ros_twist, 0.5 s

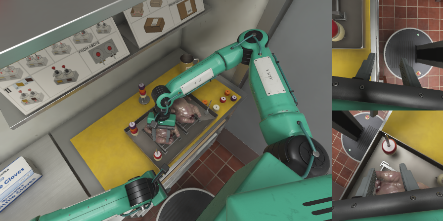R 436 -108 144, -28 33 -90, 77 64 -1, 47. L 300 7 91, -7 -43 -90, -98 17 0, 49. Base. Camera 212 73 856, 38 -36 -86, -69 -72 0

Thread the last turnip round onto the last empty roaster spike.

right_twist: {linear: {x: 0.077, y: -0.232, z: 0.022}, angular: {x: 0.00, y: -0.02, z: -0.01}}
right_gripper: {position: 0.054}
left_twist: {linear: {x: 0.000, y: -0.001, z: 0.000}, angular: {x: 0.00, y: 0.00, z: 0.00}}
left_gripper: {position: 0.049}
cmd_vel: {linear: {x: 0.000, y: 0.000}, angular: {z: 0.000}}
